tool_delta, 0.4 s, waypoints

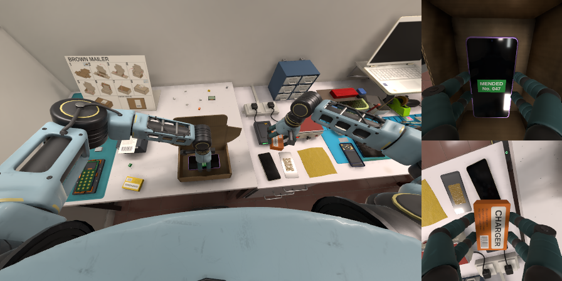R 302 554 320, 0 100 0, -98 0 18, 46, tips 18 -31 130, 19 32 131, -19 31 131, -19 -31 131. L -32 629 244, 0 100 0, -9 0 100, 65, tips 19 40 131, 19 -41 131, -19 -41 131, -19 41 131. Base. Camera 1486, 0 87 49, 100 0 0

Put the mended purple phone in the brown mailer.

R505504500500500495486t500510498i500484497m500484497r500514497 L500502540499500500485t500488499i500521497m500520497r500481498 B499499500
